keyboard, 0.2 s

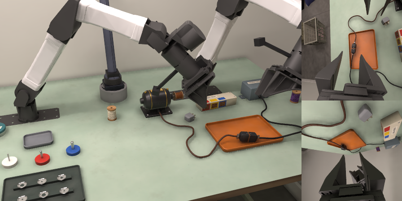R 157 501 864, 71 70 -6, 9 -1 100, 42. L 319 452 833, -48 80 -36, -4 39 92, 50. Camera 1403, 0 50 87, 100 0 0

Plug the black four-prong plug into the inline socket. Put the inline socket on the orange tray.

R> a10 w2 L> d1 f24 s14 i10 q3 l1
